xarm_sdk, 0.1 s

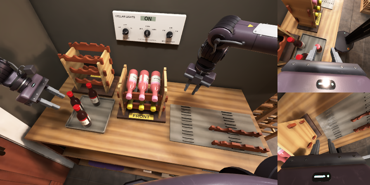R 470 -338 263, 1 11 -99, -71 -70 -8, 27. L 513 246 285, -11 -58 -81, -98 19 0, 48. Base. Head -12 50. Camera 132 -16 725, 62 -13 -77, -21 -98 0
right.set_servo_cartesian([470.1, -338.3, 263.4, -175.4, 4.1, -45.1])
right.set_gripper_position(212)
left.set_servo_cartesian([512.9, 246.5, 284.6, -179.7, -36.1, -101.3])
left.set_gripper_position(368)
base.move(0.0, 0.0, 0.0)
head.move(-12.1, 50.1)

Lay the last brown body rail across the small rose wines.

right.set_servo_cartesian([448.2, -370.7, 238.6, -175.2, 6.2, -54.1])
left.set_servo_cartesian([512.7, 246.6, 284.6, -179.7, -36.1, -101.3])
base.move(0.0, 0.1, 0.0)
head.move(-12.0, 50.1)
